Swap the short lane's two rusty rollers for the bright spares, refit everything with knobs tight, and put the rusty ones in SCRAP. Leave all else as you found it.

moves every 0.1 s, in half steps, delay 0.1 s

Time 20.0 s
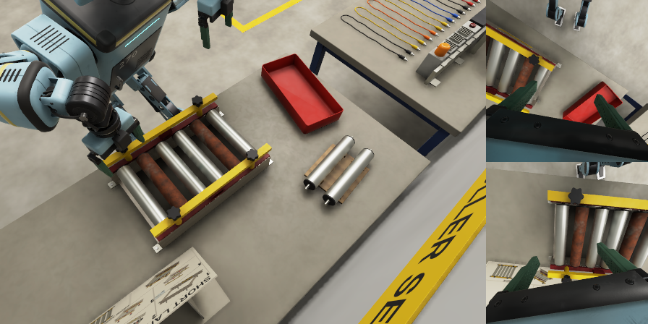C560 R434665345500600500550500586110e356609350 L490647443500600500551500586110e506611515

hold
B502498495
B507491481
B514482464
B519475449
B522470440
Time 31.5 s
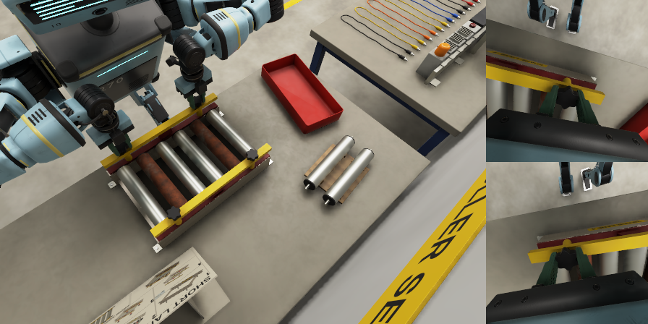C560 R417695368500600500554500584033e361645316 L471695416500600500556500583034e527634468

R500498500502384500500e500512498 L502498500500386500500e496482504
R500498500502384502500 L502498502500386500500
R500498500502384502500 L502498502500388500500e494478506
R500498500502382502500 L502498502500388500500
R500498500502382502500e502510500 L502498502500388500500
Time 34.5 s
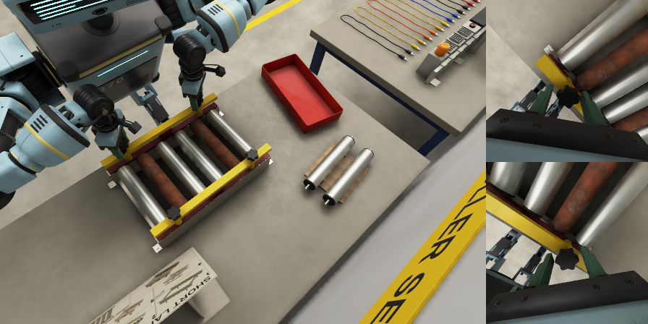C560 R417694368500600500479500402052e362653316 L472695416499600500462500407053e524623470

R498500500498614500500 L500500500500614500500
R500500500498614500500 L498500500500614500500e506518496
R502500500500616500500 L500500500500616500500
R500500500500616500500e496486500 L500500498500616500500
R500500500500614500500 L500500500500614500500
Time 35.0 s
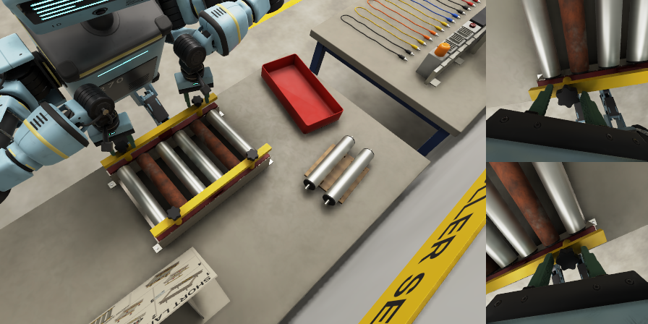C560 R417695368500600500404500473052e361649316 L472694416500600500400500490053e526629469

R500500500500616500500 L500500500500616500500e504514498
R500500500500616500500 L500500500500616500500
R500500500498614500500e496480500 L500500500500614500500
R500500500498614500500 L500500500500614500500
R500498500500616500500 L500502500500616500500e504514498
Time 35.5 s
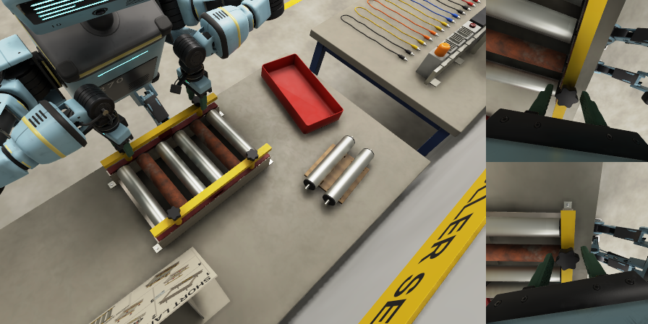C560 R417695367500600500424500565052e361646316 L472694416500600500437500577053e527633468

R500500500500616500500 L500502500500614500500
R498500500500614500500 L498500500500614500500
R500500500500614500500e496482502 L500498500500616500500e502512498
R500500500498616500500 L500500500500616500500
R500500500498616500500 L500500500500616500500
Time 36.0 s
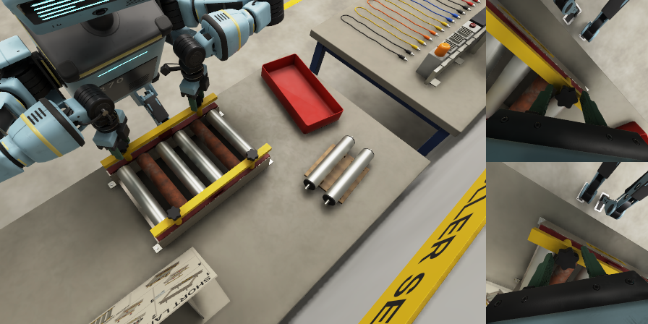C560 R417694368499600500534500594052e360641317 L472694416500600500549500587053e528638468

R500500500500614498500e496484502 L500500500500616500500e500516498
R500500500500616498500 L500500500500616500500
R500500500500616500500 L498500500500614500500e502510498
R500500500500614500500 L500500500500614500500
R500500500500608500471 L500500500500608500471
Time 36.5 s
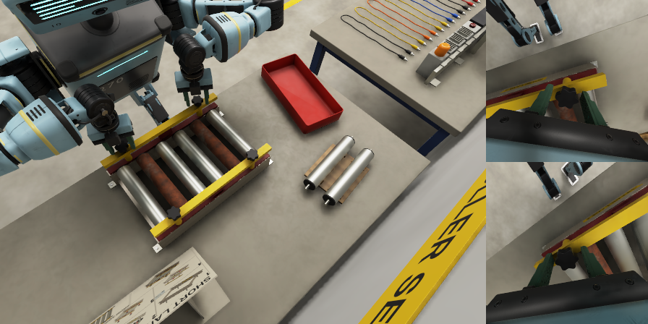C560 R417694368500600500599500514052e359637318 L471694416500600500600500497053e529642467

R500500500500568500500 L500500500500568500500
R500498500500524500500
L498500500500504500500
R502500500500492500500e500490502 L498500500500492500500
R502498500500452500500 L498500500500452500500e498484502
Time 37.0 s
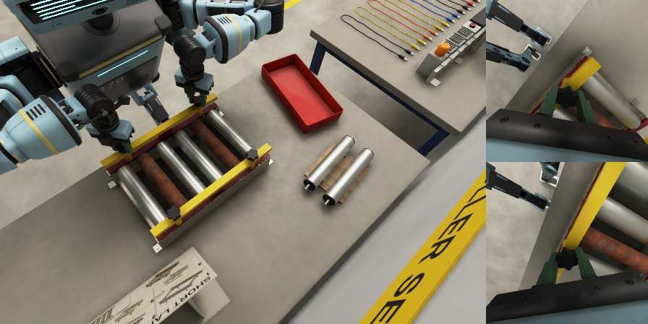C560 R417695368499600500599501486033e359636318 L472694416500600500595500469034e529644467

R502498500500410498500 L498500500500408500500
R502498500500388500500 L498500500500386500500
R500498500500386500500 L500500500500384500500e498482504
R500498500502388500500 L500500500500386500500
R500498500502388500500e500514498 L500500500500386500500
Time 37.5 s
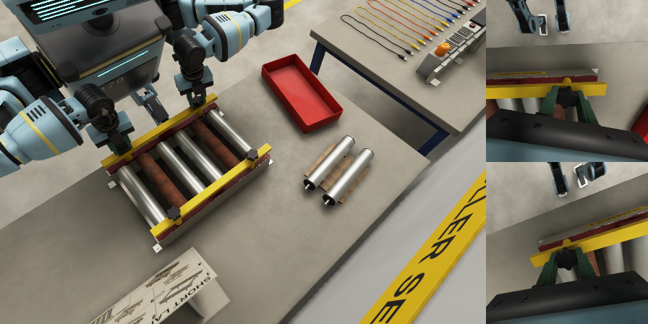C560 R417695368500600500568501573033e360640317 L471694416500600500578500562034e529640467

R500498500502388500500 L502500500500386500500
R500498500502386502500 L502500500500384500500e498480506
R500498500502386502500 L502500502500384500500
R500498500502388502500e500510498 L502500502500386500500
R500498500502388502500 L502500502500386500500
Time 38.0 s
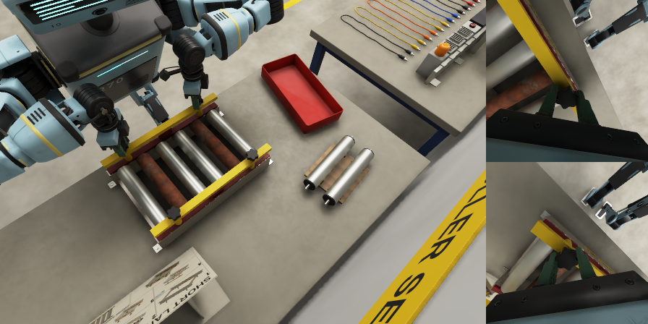C560 R417694368501600500469501595033e360644316 L471694416500600500482500598034e528635468

R500498500502388502500 L502500502500384500500e496478506
R500498500502386504500 L502500502500384500500
R500498500500386504500 L502500504500384500500
R500498500500388504500e504508500 L502500504500386500500e496484506
R500498500500388504500 L502500504500386500500
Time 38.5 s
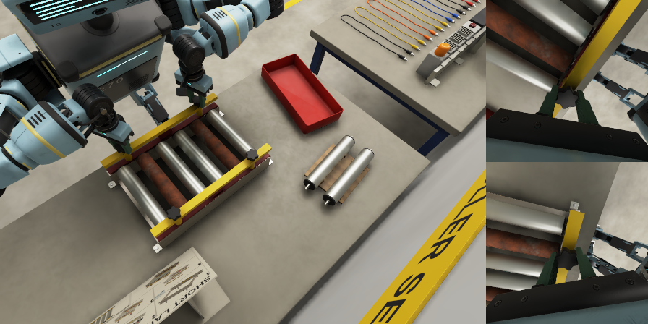C560 R417694368501600500402501518033e361648316 L471694416500600500405500530034e526631468

R500498498500388504500 L502500504500386500500e494478506
R500498498500388502500 L500500504500386500500
R502498498498388502500e510508502 L500500504500384500500
R502498500498388502500 L500500504500386500500
R502498500498388502500 L500500504500386500500e492476506
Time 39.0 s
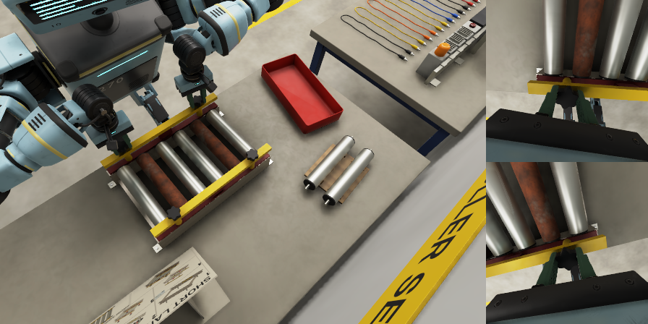C560 R417694368501600501429501430033e361651316 L472694416500600500422500438034e525626469

R502498500498388502500 L500500504500386500500
R502498500498386502500e506506498 L500500504500384500500
R502498500498394500500 L500500504500392500500
R502498500498434500500 L500500502500432500500
R502498500498476500500
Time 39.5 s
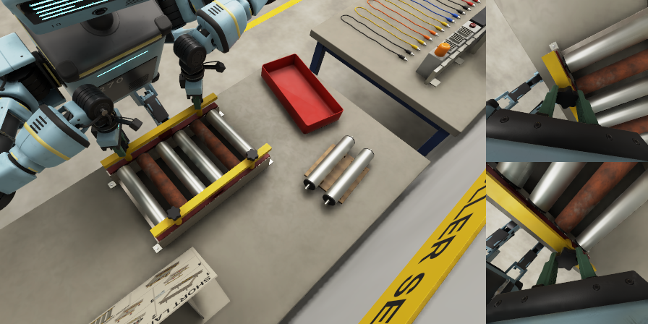C560 R417694368500600501520501402033e362654316 L472694416499600500512500401034e523621470

hold
hold
R502498500498500500519 L500500502500500500519
hold
hold
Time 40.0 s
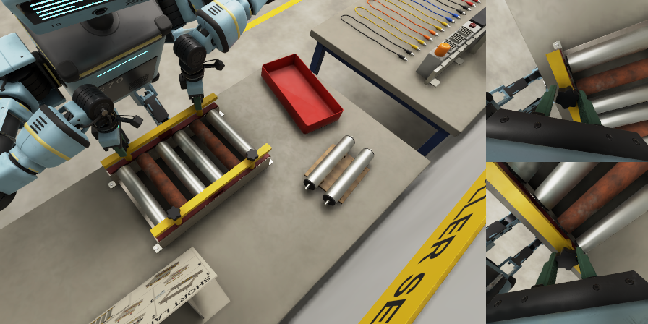C560 R417694368500600501524501403049e362654316 L472694416499600501516501401053e523621470

hold
R500502500500508500500 L500500500500508500500e498494502
R500500500500548500500 L498500500500548500500e502502500
R500500500500592500500 L498500500500592500500
R500500500498612500500e498484500 L500500500500612500500
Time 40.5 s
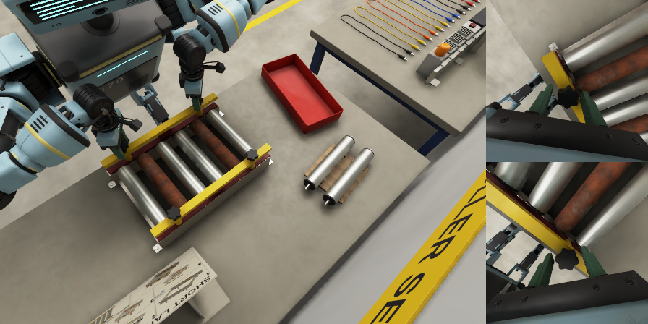C560 R417694368500600500500500400052e362654316 L471694416500600501491500400053e523621470

R500500500498616500500 L502500500500616500500
R500500500500616500500 L500500500500616500500e508518500
R500500500500616500500e496484500 L500500500500616500500
R498500500500616500500 L498500498500614500500
R500500500500616500500 L500500500500616500500
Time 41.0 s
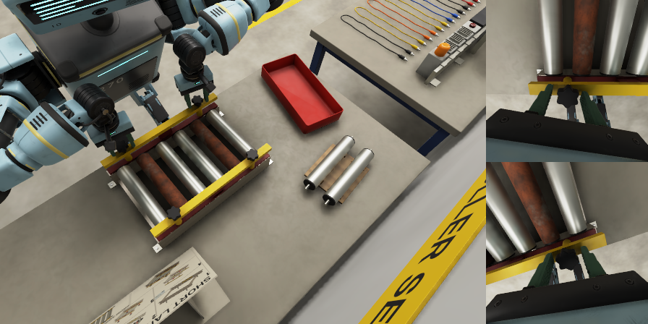C560 R417694368500600500407500464052e361649316 L471694416500600500404500472053e526628469

R500500500500614500500e498486500 L500500500500616502500e506518500
R500500500498614500500 L500500500500614502500
R500500500498616500500 L500500500500614500500
R500500500500616500500e496484502 L500500500500616500500e504514498
R500500500500616500500 L500500500500616500500
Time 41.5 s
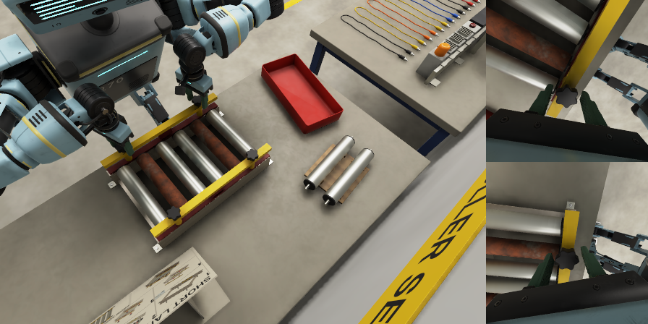C560 R417694368499600500425500566052e361646316 L472694416500600500431499572053e527633468

R500500500500616500500 L500500500498616500500
R500500500500616500500e496484502 L500500500500616500500e506520498
R500500500498614500500 L500500500500614500500
R500500500498614498500 L498500500500614500500e502514496
R500500500500614498500 L500502500500614500500
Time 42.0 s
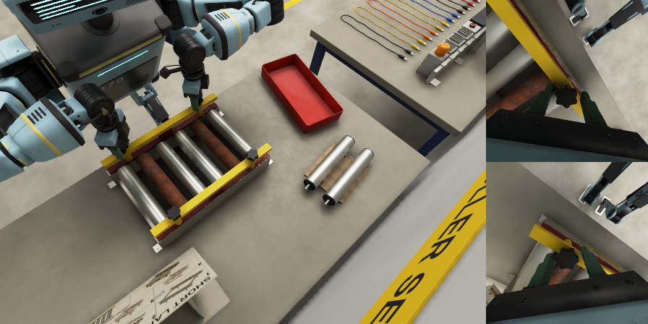C560 R417694368500600500524500597052e360642317 L472694416500600500532500595053e528638468

R500498500500616500500e496482502 L500500500500616500500e500512496
R500500500500616500500 L500500500500616500500
R500500500500616500500 L500500500500616500500e500510496
R500500500500614500500 L500500500500614500500
R500500500500614500500e496480504 L500500500500614500500
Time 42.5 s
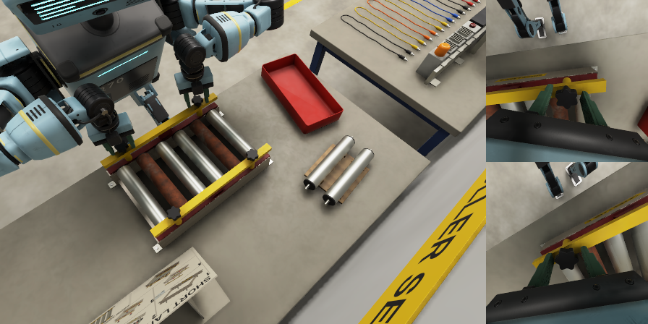C560 R417694368500600500597500524052e359638317 L472694416500600500599500515053e529642467

R500500500498608500471 L500500500500608500471
R500500500498568500500 L500500500500568500500
R500500500
hold
R502500500500492498500 L498500500500492500500
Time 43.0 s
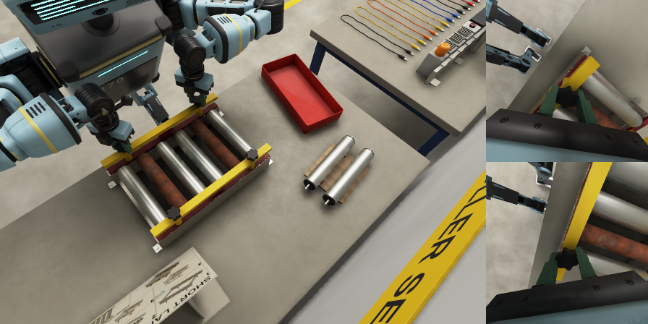C560 R417694368499600500596501472033e359635318 L472694416500600500593500464034e529644467

R502500500502452498500 L498500500500452500500e498490500
R502500500502408500500 L498500500500408500500
R502500500502386500500 L498500500500388500500e496478502
R502500500502384500500 L500500500500386500500
R500500500502382500500e500514498 L500500500500384500500
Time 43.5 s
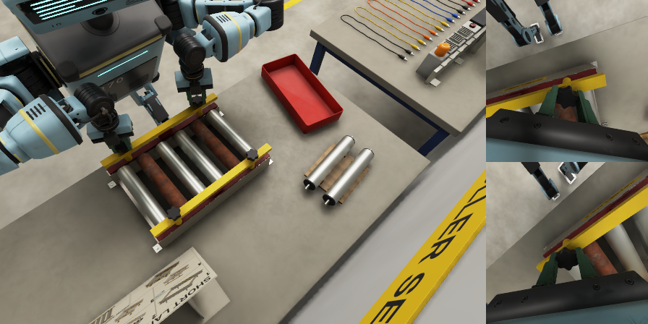C560 R417694368500600499588501548033e360639317 L471694416500600500592500540034e529641467

R500500500502382502500 L500500500500384500500
R500500500502384502500 L502500500500384500500e496484502
R500500500502384502500 L502500500500384500500
R500500500502386502500e502512498 L502500500500386500500e498482506
R500500500502386502500 L502500502502386500500
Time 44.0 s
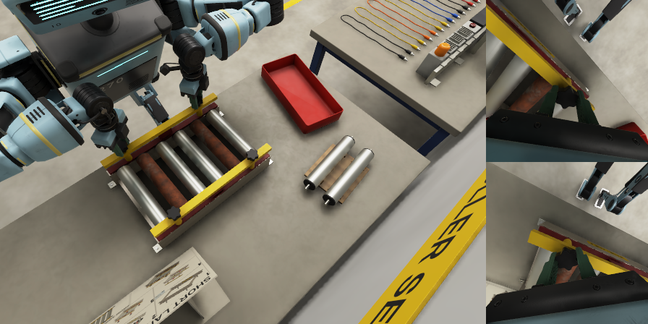C560 R417694368501600499497501600033e360643317 L471694416500600500507500600034e528636468

R500500500502384504500 L502500502500386500500e496482504
R500500500500384504500 L502500502500384500500
R500500500500384504500 L502500504502384500500e496478506
R500498500500384504500e508510500 L502500504500384500500
R500498500500384504500 L502500504500384500500
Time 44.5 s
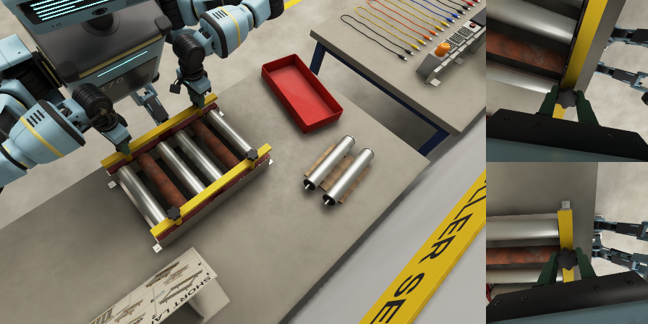C560 R417694368501600500410501544033e360647316 L471694416500600500415500553034e527631468

R500498500500384504500 L502500504500386500500
R500498500500384502500e508510500 L502500504500386500500e496480506
R500498500498384502500 L500500504500384502500
R500498500498384502500 L500500504500384500500e494476506
R502498500498384502500 L500500504500386500500
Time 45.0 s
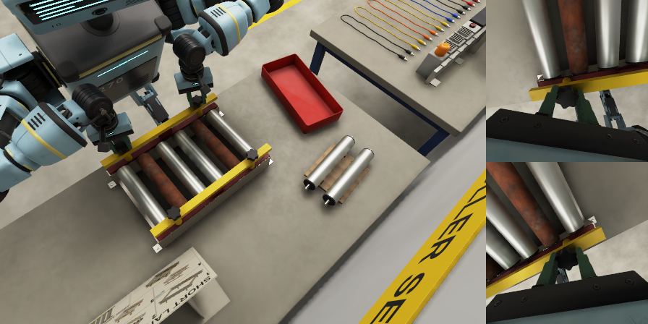C560 R417694368501600501420501440033e361651316 L472694416500600500414500449034e525626469

R502498500498386502500e510508500 L500500504500386500500
R502498500498384502500 L500500504500384500500
R502498500498384500500 L500500504500384500500e492476506
R502498500498392500500 L500500504500394500500
R502498500498432500500 L498500502500434500500
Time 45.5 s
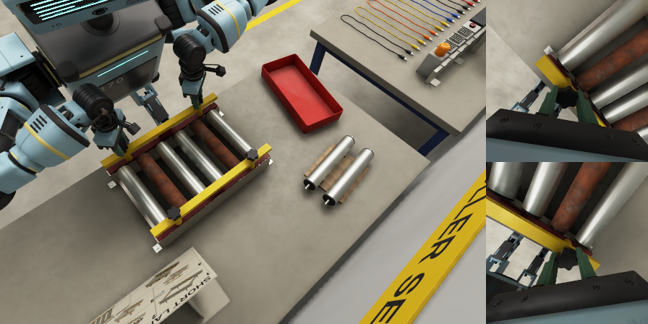C560 R417694368500600501513501401033e363655316 L472694416500600500502500400034e523621470

L498500502500476500500
hold
hold
R502500500498500500519 L500500502500502500518
hold
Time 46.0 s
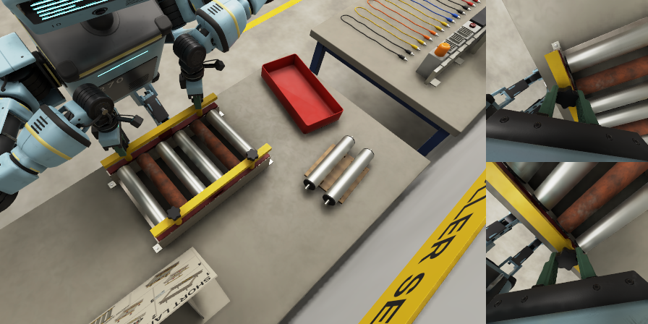C560 R417694368500600501524501403034e363655316 L472694416500600501513501401036e523620470

hold
L500500500498500500500
R498500500500508500500 L500500500498508500500
R498500500500548500500e496488500 L500500500500548500500e502504500
R500500500500592500500 L500500500500592500500
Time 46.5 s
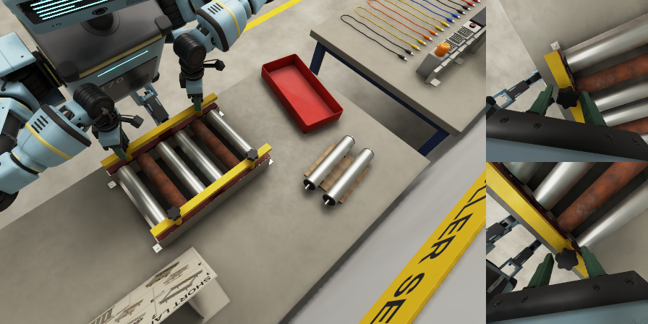C560 R417694368499600500509500400052e363654316 L472694416500600500497500400052e523621470

R500500500500612500500 L498500500500612500500
R500500500500614500500e496484500 L500500500500614500500e508522496
R500500500498614500500 L500500500500614500500
R500498500498616500500 L500500500500616500500e504516496
R500500500500616500500 L500502500500616500500
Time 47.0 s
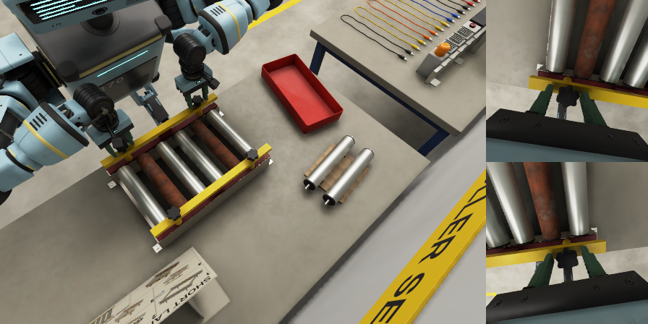C560 R417694368499600500423499436052e362651316 L471694416499600500416500445052e525626470

R500500500500616498500e494482502 L500500500500616500500
R500500500498616500500 L500500500500616500500
R500500500498614500500 L500500500500614500500
R502500500500616500500 L500500500500616500500e502514496
R500500500500616500500e494482500 L500500500500616500500
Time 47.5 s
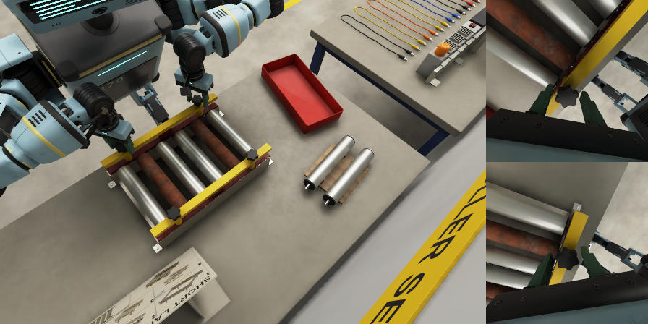C560 R417694368500600500412500548052e361647316 L472694416500600500419500559052e527632469

R498500500500616500500 L498500500500616500500
R500500500500614500500 L500500500500614500500
R500500500500616500500 L500500500500614500500e504516498
R500500500498616500500e496478502 L500500500500616500500
R500500500498616500500 L500500500500616500500
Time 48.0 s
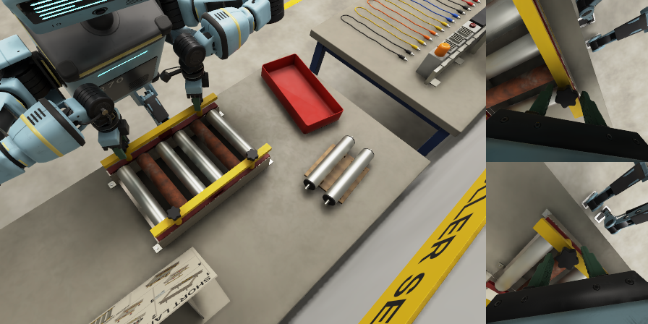C560 R417694368499600500503500600052e360642317 L472694416500600500515500599052e528636468

R500498500500614500500 L500500500500614500500
R500500500500614498500 L500500500500614500500e502512498
R500500500500614498500 L500500500500616500500
R500500500500616500500e498482504 L498500500500616500500
R500500500500616500500 L500502500500616500500
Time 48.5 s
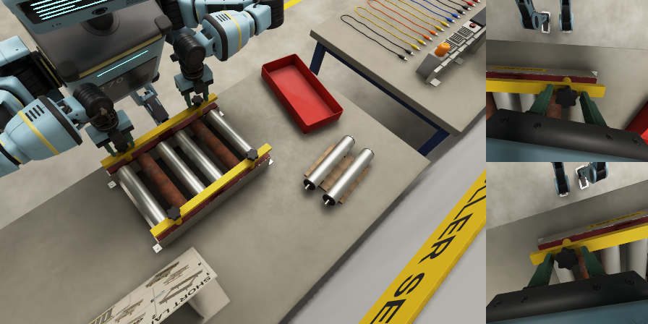C560 R417694368500600500590500544052e359638317 L471694416500600500594500533052e529641467

R500500500500616500500 L500500500500616500500e502512498
R500500500500608500471 L500500500500608500472
R500500500500566500500 L500500500500566500500
R500500500500524500500 L500500500500524500500
hold
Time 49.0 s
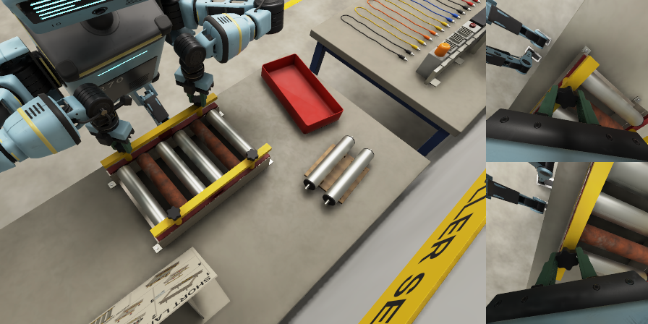C560 R417694368500600501596501472034e359636318 L472694416500600500592500461034e529644467

R502500500500492500500 L498500500500492500500
R502500500500450500500e502500500 L498500500500450500500
R502500500500406500500 L498500500500406500500e498484502
R502500500500386500500 L498500500500388500500
R500500500500384500500 L500500500500384500500e496480502
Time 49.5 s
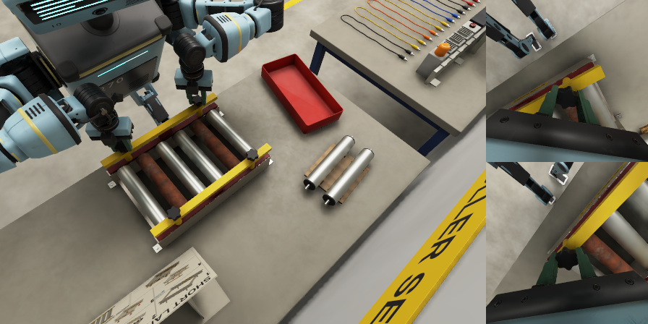C560 R417694368500600500596500529033e359637318 L472694416500600500599500517034e529642467

R500500500500384500500 L500500500500384500500
R500500500502384500500 L500500500500386500500
R500500500502384500500e502512498 L502500500500386500500e496482504
R500500500500386500500 L502500500500384500500
R500500500502386502500 L502500500500384500500e496480504
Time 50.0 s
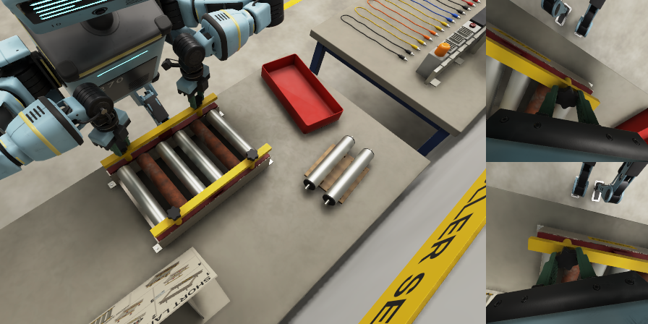C560 R417694368500600500529500596033e360641317 L471694416500600500541500591034e528638467

R500500500502384502500 L502500502500384500500
R500500500500384502500 L502500502500384500500
R500500500500384502500e504510498 L504500502500386500500e496482506
R500500500500384502500 L504500504500384500500
R500500500500386502500 L502500504500384500500e498482508
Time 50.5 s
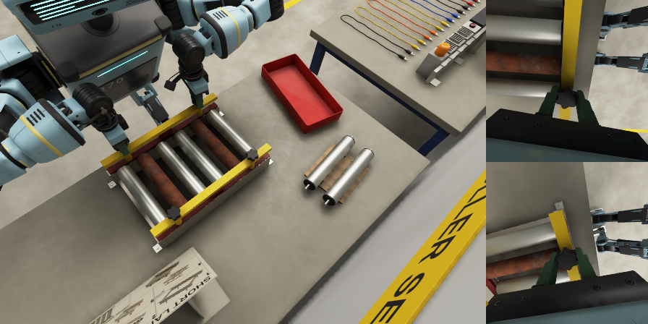C560 R417694368501600500421500562033e361646316 L471694416500600500430500571034e527633468

R500500500500384502500 L502500504500384500500
R500500500500384502500 L502500504500384500500e494476506
R500500500500386502500 L502500506500386500500
R500498500500386502500e504506500 L502500506500386500500
R502498500500384502500 L500500506500384502500
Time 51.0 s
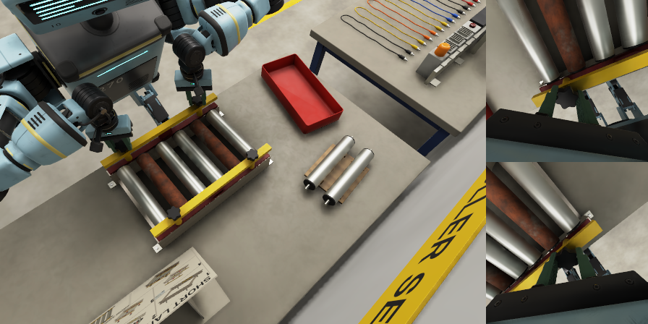C560 R417694368501600501409501459033e361650316 L472694416500600500404500471034e526627469

R502498500500384502500 L500500506500384502500e492480506
R502498500498384502500 L500500504500384502500
R502498500498384502500 L498500504500386502500e490474506
R502498500500384500500 L498500504500386500500
R502498500500392500500e504508500 L498500504500392500500
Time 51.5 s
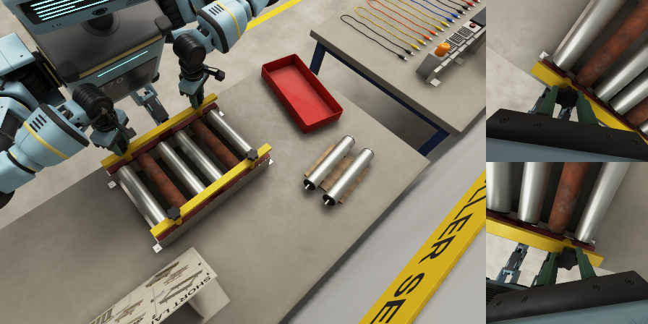C560 R417694368500600501495501400033e362654316 L472694416500600500481500402034e523621470

R502498500498432500500 L498500502500432500500
R502500500500476500500 L498500502500476500500
hold
hold
R502500500500502500519 L498500502500502500518
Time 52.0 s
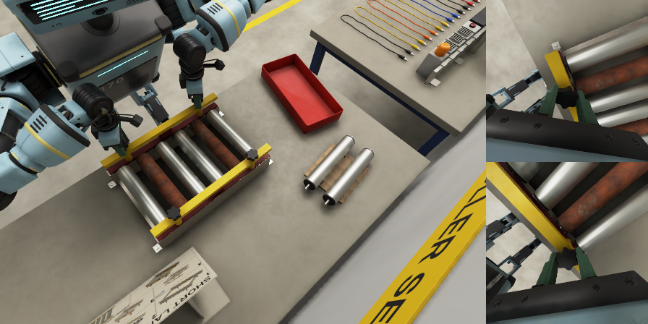C560 R417694368500600500525501403033e362655316 L472694416500600500512500401034e522620470

hold
hold
hold
R500500502500508500500 L500500500500508500500
R500500502498548500500 L500500500500548500500
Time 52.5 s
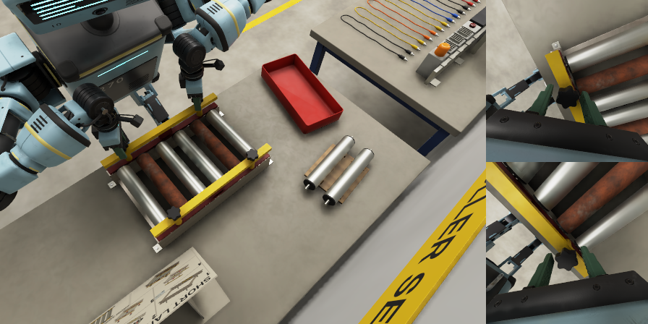C560 R417694368500600500522501403052e363654316 L471694416500600500510500400052e522620470

R500500500498592500500 L500500500500592500500
R500500500500610500500e494484500 L500500500500612500500e510520500
R500498500500614500500 L500500500500614500500
R500498500500616500500 L500500500500616500500e508518500
R500500500500614500500 L500500500500614502500
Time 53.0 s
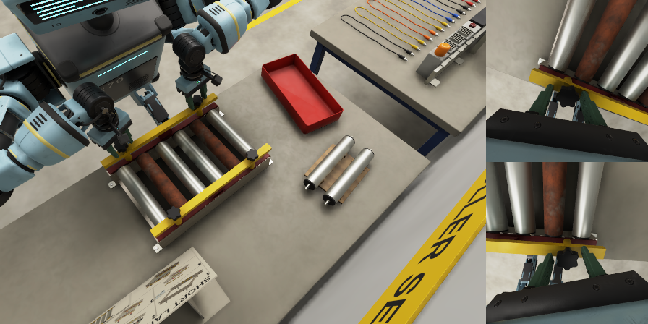C560 R417693368500600500431500428052e362651316 L471694416500600500422500437052e525625470

R500502498498616500500e496486500 L500500500500614500500
R500500500498616500500 L500500500500614500500
R500498500500614500500e496482502 L500500500500614500500e504514498
R500500500500614500500 L500500500500616500500
R500500500498614500500 L500500500500616500500
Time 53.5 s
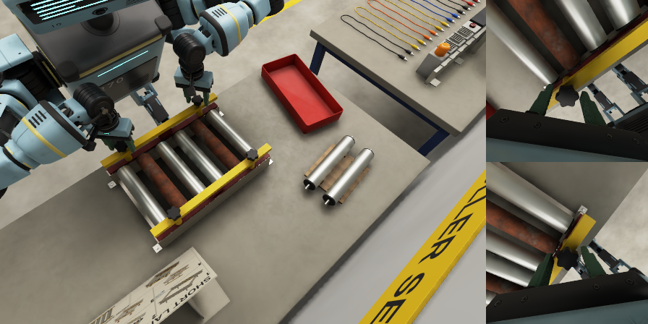C560 R417693368500600500404500527052e361647316 L471693416500600500408500540052e527631469

R500500500500616500500e496484502 L500500500500616500500e506520498
R500500500500616498500 L500500498500614500500
R498500500500616500500 L500500500500616500500e504512500
R500500500500616500500 L500500500500616500500
R500500500498616500500e498482502 L500500500500614500500
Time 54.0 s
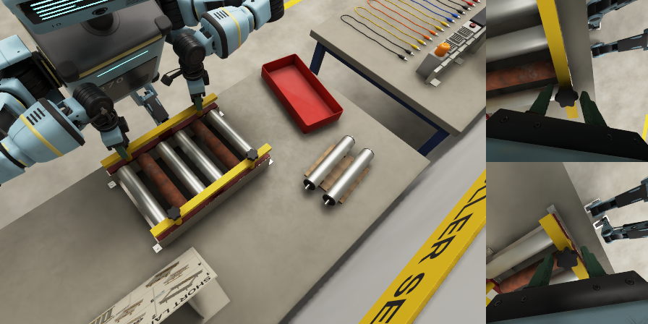C560 R417694368500600500481500598052e360643317 L472693416500600500493500600052e528636468

R500500500498614500500 L500502500500614500500
R500500500500614500500 L500500500500616500500e500516494
R500500500500616500500e496484502 L500500500500616500500
R500500500500616500500 L498500500500616500500
R500500500500616498500 L498500500500616500500
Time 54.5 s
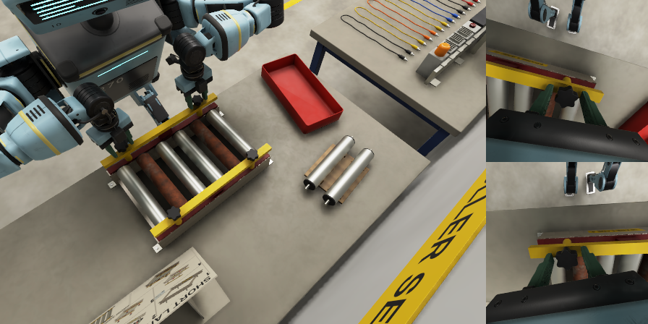C560 R417694368499600500578500563052e360639317 L471693416500600500585500552052e529641467

R500500500498616500500e496478504 L500500500500616500500e504514494
R500500500500614500500 L500500500500614500500
R500500500500606500471 L500500500500606500472e500510496
R500500500500566500500 L500500500500566500500
R500500500500524500500 L500500500500524500500
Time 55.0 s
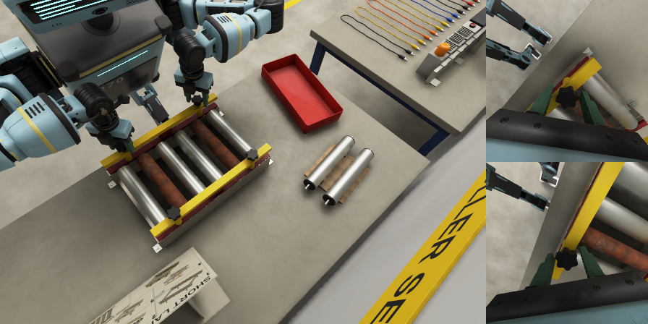C560 R417694368499600500597501474035e359635318 L471693416500600500593500462037e529644467

hold
R502500500500492498500 L498500500500492500500
R502500500500454500500 L498500500500452500500
R502500500500414500500 L498500500500412500500e498490500
R502500500500396498500 L498500500500392500500
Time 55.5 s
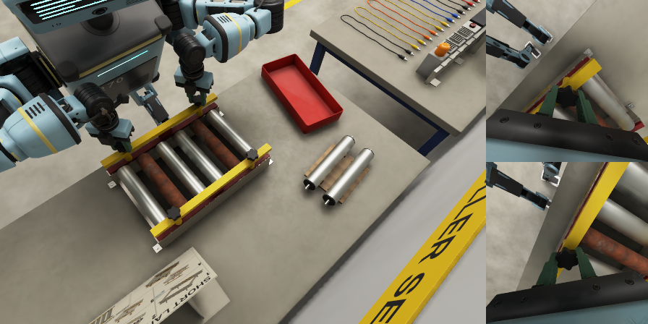C560 R417694368499600500600501495033e359636318 L472693416500600500598500483034e529644467

R502500500500390500500e502512498 L500500500500386500500e500480502
R502500500502390500500 L500500500500388500500
R500500500502392500500 L500500500500388500500e498482504
R500500500502394500500 L500500500500390500500
R500500500502394500500e502512498 L500500500500390500500e496480504
